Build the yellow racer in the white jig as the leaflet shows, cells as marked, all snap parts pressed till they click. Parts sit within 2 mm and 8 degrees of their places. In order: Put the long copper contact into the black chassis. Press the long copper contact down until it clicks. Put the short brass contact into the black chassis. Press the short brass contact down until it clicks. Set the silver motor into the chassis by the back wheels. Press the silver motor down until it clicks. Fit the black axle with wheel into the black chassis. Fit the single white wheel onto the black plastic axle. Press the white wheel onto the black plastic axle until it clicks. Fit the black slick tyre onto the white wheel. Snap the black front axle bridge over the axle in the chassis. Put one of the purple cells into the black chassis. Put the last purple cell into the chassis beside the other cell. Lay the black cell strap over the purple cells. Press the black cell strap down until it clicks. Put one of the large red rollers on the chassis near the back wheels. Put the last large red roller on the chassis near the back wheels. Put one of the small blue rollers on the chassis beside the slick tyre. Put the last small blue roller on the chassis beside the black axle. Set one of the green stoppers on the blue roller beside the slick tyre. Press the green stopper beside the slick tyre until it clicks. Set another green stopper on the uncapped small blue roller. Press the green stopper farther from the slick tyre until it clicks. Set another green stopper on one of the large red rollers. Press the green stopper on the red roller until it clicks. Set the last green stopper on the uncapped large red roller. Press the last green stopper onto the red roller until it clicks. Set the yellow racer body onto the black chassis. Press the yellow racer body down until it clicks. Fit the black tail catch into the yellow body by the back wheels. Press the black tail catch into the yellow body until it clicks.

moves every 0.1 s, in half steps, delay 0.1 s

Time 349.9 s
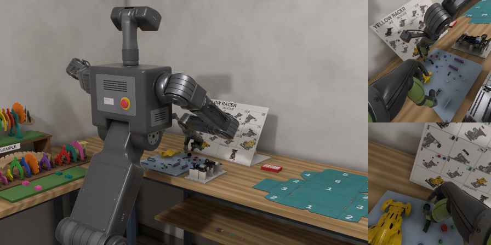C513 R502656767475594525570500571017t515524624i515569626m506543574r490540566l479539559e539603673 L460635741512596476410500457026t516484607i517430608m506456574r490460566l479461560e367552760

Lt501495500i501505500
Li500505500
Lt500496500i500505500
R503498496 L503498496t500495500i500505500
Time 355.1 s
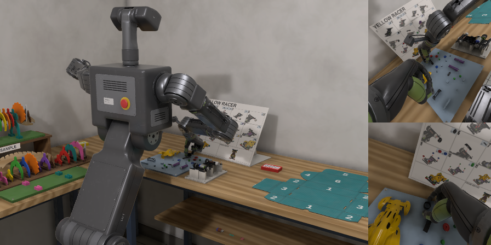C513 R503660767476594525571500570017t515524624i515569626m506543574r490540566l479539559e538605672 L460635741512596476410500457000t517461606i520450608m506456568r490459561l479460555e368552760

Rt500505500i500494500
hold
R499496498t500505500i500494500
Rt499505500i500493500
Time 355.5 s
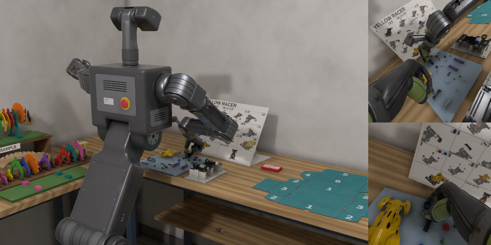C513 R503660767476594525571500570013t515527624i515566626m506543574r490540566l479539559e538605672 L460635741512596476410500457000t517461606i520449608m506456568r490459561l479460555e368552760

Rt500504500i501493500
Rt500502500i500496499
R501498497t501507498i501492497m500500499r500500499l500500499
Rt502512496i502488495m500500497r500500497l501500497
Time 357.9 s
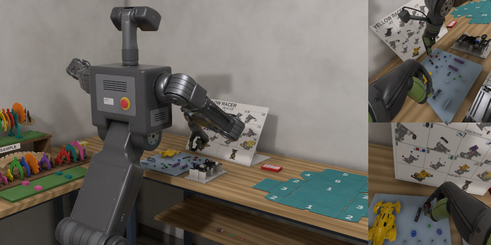C513 R509650756462591519583524550008t515530624i515561626m506545563r490543556l478541551e545603666 L460635741512596476410500457000t517461606i519449608m506457568r490459561l479460555e368552760

R549484422472546542500e517498477 L567508465e564552527
R548484420479546545500e532506431 L591512454
R548486416489546549500e535508407 L604512448
R548486416497546549500 L608512443
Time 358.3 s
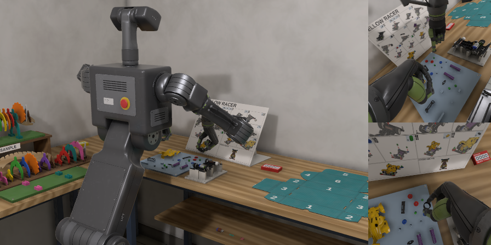C513 R518646739441578520581557513008t515530624i515561626m506545563r490543556l478541551e552603654 L473637734512596475410500457000t517461606i519449608m506457568r490459561l479460555e383560766

R546486415501546549500 L608514443
R542486417505546549500 L604514445
R541486420507544548500 L603512446e624528482
R540488420507544548500 L603512446e623520472
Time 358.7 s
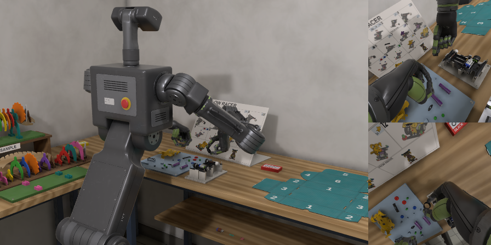C513 R528642722428553544554583489008t515530624i515561626m506545563r490543556l478541551e558604627 L497640722511596476410500457000t517461606i519449608m506457568r490459561l479460555e411570768

R539496419511546546500 L603514446e612522464
R537510420517546545500 L599518448e603526455
R532536427523542540500 L576524460
R527564436526538532500 L542534478
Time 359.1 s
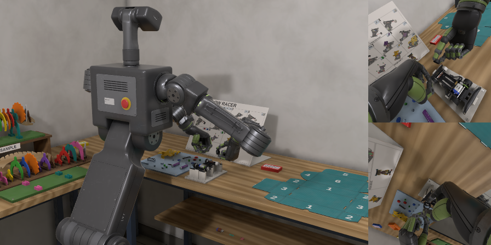C513 R538641705435522572516598485008t515530624i515561626m506545563r490543556l478541551e556596598 L520644710511596476410499457000t517461606i519449608m506457568r490459561l479460555e437575759

R506564465516528518500 L517528493
R479542502505512506500
R473520517 L496500502
hold
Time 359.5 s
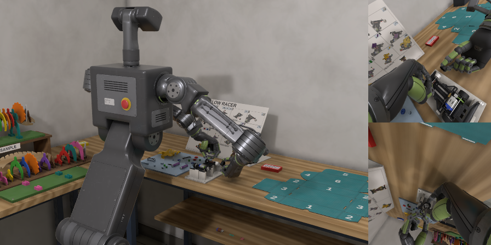C513 R540652698449503586499600497008t515530624i515561626m506545563r490543556l478541551e549598588 L527650707511596476410500457000t517461606i519449608m506457568r490459561l479460555e442579755

R496500500500500500500 Li501501499
hold
Li500501499
hold
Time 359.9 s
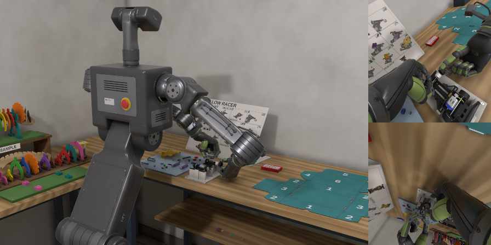C513 R539653699449502586499600497008t515530624i515561626m506545563r490543556l478541551e548599588 L527650707511596476410500457000t517461606i520449608m506457568r490459561l479460555e442579755

hold
hold
hold
R496498500 L496498502
L495498503
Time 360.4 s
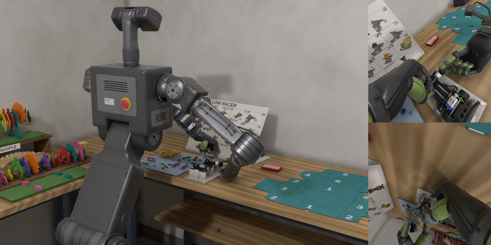C513 R539653699449502586499600497008t515530624i515561626m506545563r490543556l478541551e548599588 L527650707511596476410500457000t517461606i519449607m506457568r490459561l479460555e442579755

R496496500
R496496500
hold
hold
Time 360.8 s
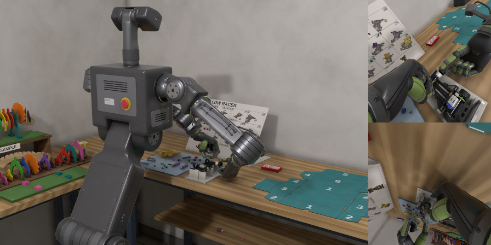C513 R538653699449502586499600497008t515530624i515561626m506545563r490543556l478541551e548599588 L526650708511596476410500457000t517461606i519449607m506457568r490459561l479460555e442579755

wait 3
L497504499
L497516499i501502499
L497522499502498499500
L499518498i500502499
L497514499500500500500t501495498i501506497
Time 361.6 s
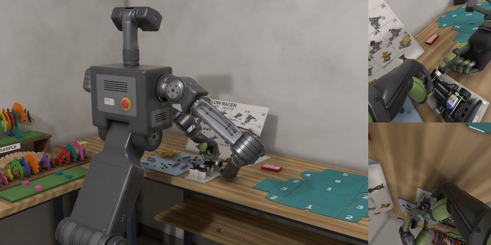C513 R538653699449502586499600497008t515530624i515561626m506545563r490543556l478541551e548599588 L526653708512597477410501457000t517460605i520449607m506457568r490459561l479460555e442582754

L496516500t503485492i503514491
L496514500t504477486i504520484m500499498r500499498l500500499
Lt504477485i503520484m500500497r500500497l500500498
Li505521483m500500497r500500497
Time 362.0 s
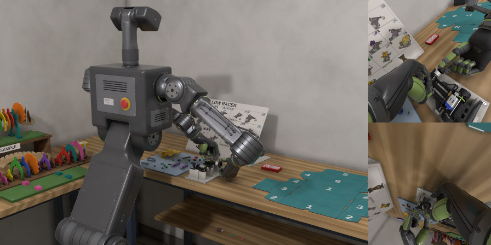C513 R538653699449502586499600497008t515530624i515561626m506545563r490543556l478541551e548599589 L527653707512596477410501457000t517459604i520450606m506456568r490459560l479460555e442582754

Rt500513496 Lm500500497r500499497l500499498
Ll500499498
R499498503499498498500 Lt505477484m500499498
R498498505498494496500 Lr499499499l500499499
